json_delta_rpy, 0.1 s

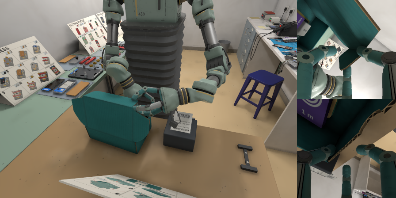R 466 85 61, 8 50 -86, -100 3 -7, 45, tips 0 -31 147, 26 15 147, -26 15 146. L 572 91 191, 36 -92 -17, 87 27 42, 42, tips 0 30 147, 26 -15 147, -25 -12 146. Base. Camera 969 281 555, -75 -27 -61, -31 95 -4

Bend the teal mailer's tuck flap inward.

{"right": {"grip": 0.30, "thumb": {"thumb_x": 0.0, "thumb_y": 1.8, "thumb_z": -1.8}}, "left": {"position": {"x": 1.6, "y": -0.8, "z": 4.5}, "rotation": {"roll": -3.1, "pitch": 8.9, "yaw": 1.4}, "grip": 0.33, "middle": {"middle_x": 0.5, "middle_y": -2.1, "middle_z": -0.3}}}
